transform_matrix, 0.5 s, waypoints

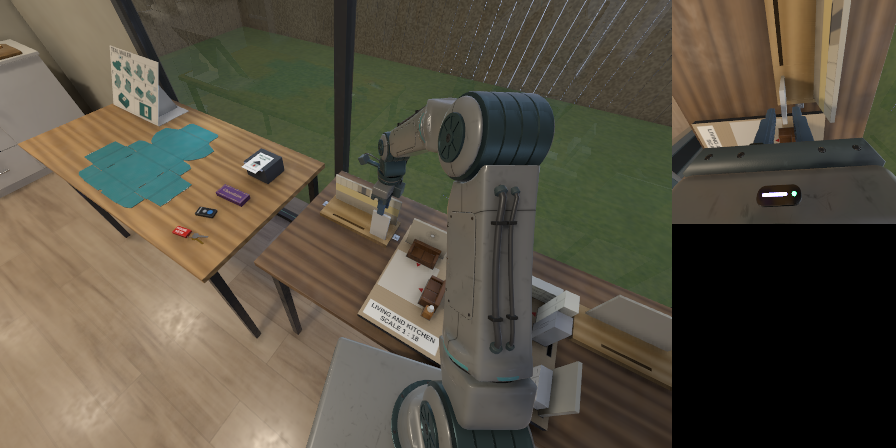R 573 200 163, 0 0 -100, 96 -27 0, 24. Base. Camera -4 173 777, 60 19 -78, 30 -95 0
matrix: 0.271 0.963 0.000 0.573 0.963 -0.271 -0.001 0.200 -0.001 0.001 -1.000 0.163; gripper: 0.024
base: 0.000 0.000 0.000

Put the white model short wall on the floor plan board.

matrix: 0.271 0.963 0.001 0.573 0.963 -0.271 0.000 0.199 0.001 0.001 -1.000 0.108
